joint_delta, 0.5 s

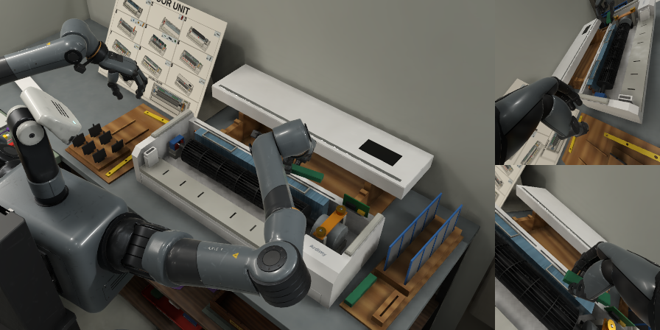R joints 30 108 -21 127 91 -53 43, 533 -309 210, 0 11 -99, 100 6 0, 17, tips 17 29 123, 25 63 124, 6 63 124, -13 42 57. L joints 54 93 -30 124 108 -65 1, 514 210 256, 3 0 -100, -66 75 -2, 35, tips 17 -21 124, 26 -73 125, 6 -73 124, -13 -41 66. Torso joints 554. Base. Camera -378 -718 1165, 62 37 -69, 51 -86 0

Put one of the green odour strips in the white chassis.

R558292385510192355747485t502515495i499492497m500493497r500499501 L499500499502499502501501t501500499i500500500m500499500r500500500 T502 B500500500
